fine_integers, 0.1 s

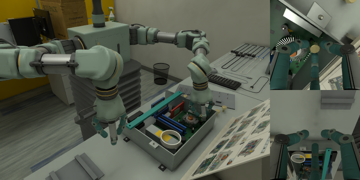R 491 -303 187, 0 0 -100, -87 49 0, 32, tips 0 -24 147, 21 12 147, -21 12 147. L 586 134 67, 18 13 -98, 39 90 19, 29, tips 0 22 146, 20 -12 147, -20 -12 147. Base. Camera 833 -525 587, -62 59 -51, 70 72 -2
49068,-30311,18720,-15872,27084,-1,3236,0,-2417,14677,2095,1191,14690,-2089,1236,14695,58585,13380,6701,6223,29200,2474,2943,0,2238,14633,1985,-1178,14652,-1952,-1154,14653,0,0,0

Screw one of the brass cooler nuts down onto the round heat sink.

49075,-30317,18714,-15879,27093,-26,3213,0,-2441,14719,2090,1177,14694,-2055,1227,14684,58593,13371,6672,6245,29212,2484,2116,0,1838,14633,1585,-878,14652,-1552,-854,14653,2,-15,-1
